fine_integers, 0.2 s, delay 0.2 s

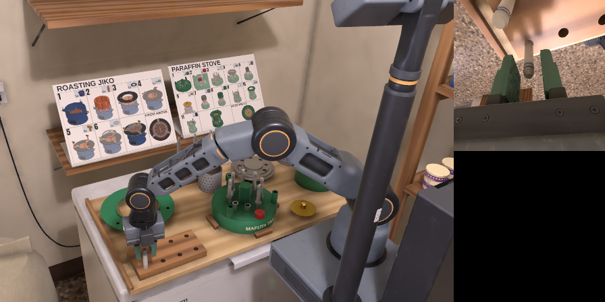R 324 493 99, 0 0 -100, -18 -98 0, 28. Base. Camera -493 789 925, 72 -47 -52, -52 -85 5
32357,49270,9943,-31280,2855,-19,2828,0,0,0

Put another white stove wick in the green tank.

32366,49318,8217,-31269,2854,-27,2828,5,0,-4
